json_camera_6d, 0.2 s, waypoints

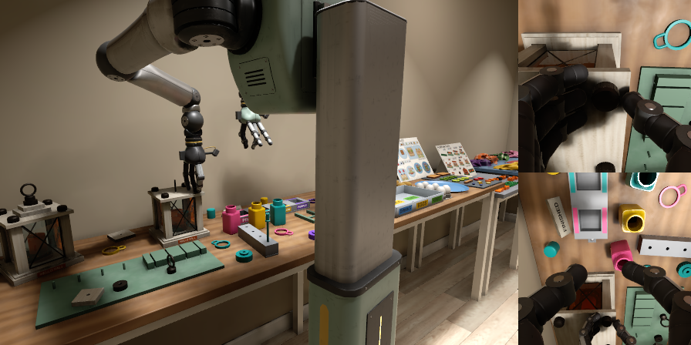R -38 -111 1161, 2 98 18, 61 13 -78, 29, tips 0 -24 145, 23 102 129, 0 23 146, -23 101 131. L -228 51 1054, 2 98 18, 51 14 -85, 30, tips 0 24 145, 23 -23 146, 0 -23 147, -23 -22 147. Base. Camera 426, -2 -98 -18
{"right": {"position": [-0.038, -0.111, 1.161], "rotation": [0.789, -0.128, 0.601, 0.614, 0.125, -0.780], "gripper": 0.029, "thumb": [0.000, -0.024, 0.145], "index": [0.023, 0.102, 0.129], "middle": [0.000, 0.023, 0.146], "ring": [-0.023, 0.101, 0.131]}, "left": {"position": [-0.228, 0.051, 1.054], "rotation": [0.859, -0.110, 0.500, 0.511, 0.143, -0.848], "gripper": 0.030, "thumb": [0.000, 0.024, 0.145], "index": [0.023, -0.023, 0.146], "middle": [0.000, -0.023, 0.147], "ring": [-0.023, -0.022, 0.147]}, "base": [0.000, 0.000, 0.000]}

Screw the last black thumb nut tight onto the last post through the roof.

{"right": {"position": [-0.038, -0.111, 1.161], "rotation": [0.789, -0.128, 0.601, 0.614, 0.125, -0.780], "gripper": 0.030, "thumb": [0.000, -0.025, 0.145], "index": [0.023, 0.102, 0.130], "middle": [0.000, 0.022, 0.146], "ring": [-0.023, 0.104, 0.128]}, "left": {"position": [-0.228, 0.051, 1.054], "rotation": [0.859, -0.110, 0.499, 0.511, 0.143, -0.848], "gripper": 0.022, "thumb": [0.000, 0.019, 0.145], "index": [0.023, -0.018, 0.146], "middle": [0.000, -0.018, 0.147], "ring": [-0.023, -0.017, 0.147]}, "base": [0.000, 0.000, 0.000]}
